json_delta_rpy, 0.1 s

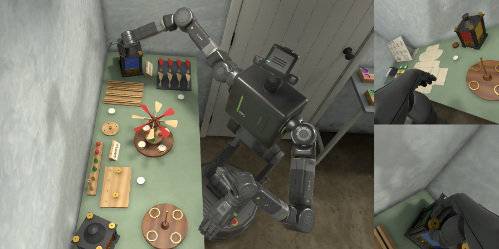R 161 -825 178, 0 0 -100, -35 -94 0, 18, tips 14 30 124, 23 63 125, 5 63 125, -10 42 56, -22 42 51. L 483 203 287, 0 0 -100, -100 0 0, 96, tips 15 12 123, 21 -106 124, 4 -106 125, -13 -107 122, -28 -104 102. Base. Camera 939 374 1521, -45 -37 -81, -74 67 10

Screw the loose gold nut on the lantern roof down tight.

{"right": {"rotation": {"roll": 0.1, "pitch": 0.0, "yaw": 10.8}, "grip": 0.21, "index": {"index_x": -0.2, "index_y": 1.2, "index_z": 0.0}, "middle": {"middle_x": -0.1, "middle_y": 1.5, "middle_z": 0.5}}, "left": {"position": {"x": 0.8, "y": -0.3, "z": -0.3}}}
